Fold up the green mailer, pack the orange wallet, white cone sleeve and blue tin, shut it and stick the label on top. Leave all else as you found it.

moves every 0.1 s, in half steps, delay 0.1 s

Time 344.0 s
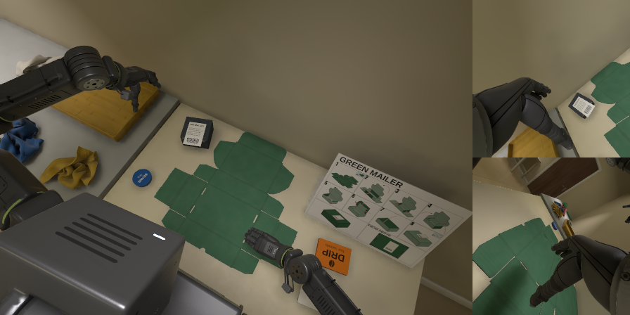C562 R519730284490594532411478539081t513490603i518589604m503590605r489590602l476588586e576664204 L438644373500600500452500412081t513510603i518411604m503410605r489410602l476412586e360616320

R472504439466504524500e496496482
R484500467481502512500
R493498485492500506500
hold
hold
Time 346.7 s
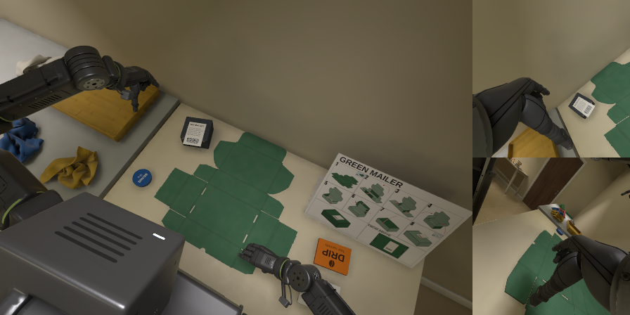C562 R514731273477597513415474547069t513490603i515589604m504552594r491558599l478569592e575664199 L438644373500600500452500412060t513511603i513412604m505464563r492466555l482467550e360615320

Rm501496488l501487468
Rm500498494l500499483
Rr500500497l501500497
R499508497t500505501i500495501m500500497l501500497 L499510491501506498500t500495501i500505501
R499530497t500509500i500490496 L499534478501516496500t500491500i500510496
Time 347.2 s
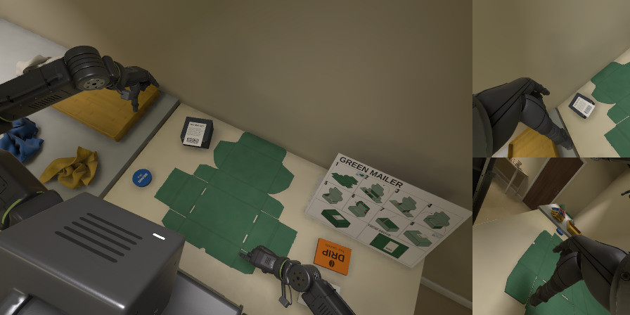C562 R514731273477597513415474547060t513489603i513588604m505536564r492533556l482532552e575664199 L438644373500600500452500412060t513511603i513412604m505464563r492466555l482467550e360615320

R499556497t500511496i500488491 L496564463502526494500t500489496i500512491
R501580498t500512489i500491488 L494586451502536494500t500487489i500509488
R499588497t500512491i500495495 L494598445503542492500t500488491i500505495e465576454
R499578497t500512498i501491500m500500499r500501499l500500498 L495604443501544492500t500488498i501509500m500500498r500500499l500500499e469562449
R501556498t500501497i500498496m500500501r500501500l500500499 L493606442501544492500t500500497i500502496m501500500r500500501l501500500e467548442
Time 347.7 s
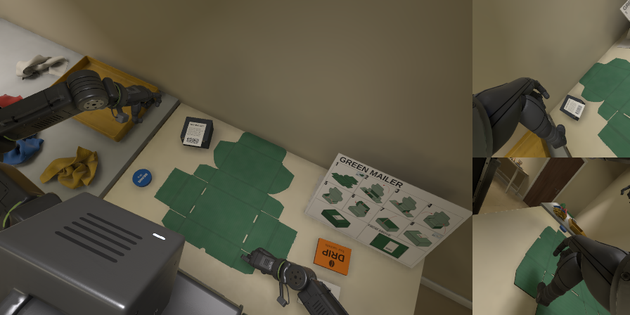C562 R514744273477596513416474547035t513507596i513572595m505537562r492533555l482533551e571670201 L438658366504600501435503424034t513493596i513428595m505464563r492466555l482467550e355628314

R501530496t500501498i500499499m500499500 L493606440503544492500t500499498i500501499r500500501e474532446
R501512496t501510497i501491498m500500498r500500499l500500499 L493604440503546491500t501491497i501509498m500500498r500500498l500500499e479518452
Rt500498498i500502498m501500500r500500501l500500501 L495606441503546491500t500502498i500498498m499500500r500501500l500500501e485504465
Rt500500501i500499498m500501500r500499500l501500500 L495606443501546492500t500500501i500501498r500500499l500500499e490492481
Rt500496498i500503498m500500501r500500501l500500501 L495606443501544492500t500503498i500497498r500500501l500500501e498482499
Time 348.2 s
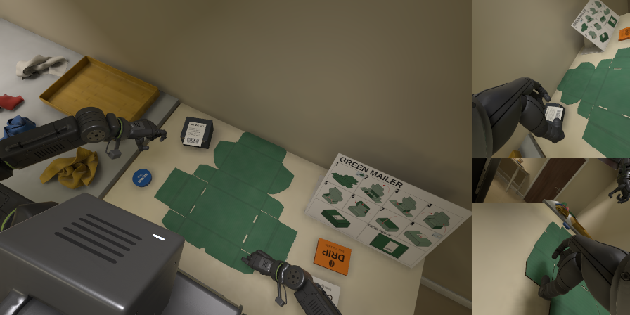C562 R514751273477597513415474547022t513515593i514563594m505536561r492534555l482533549e569674202 L437682353510599500413509451022t513485593i514437594m505464561r492466554l482467549e349635303

Rt499497498i499503499 L493606442501544492500t499503498i499497499e504478514
L493606440503544492500e511480529
L495606443503546492500t500503499e521488543
Rt500499500i500501500 L495606443503546492500i500499500e528500554
L494606445503546491500
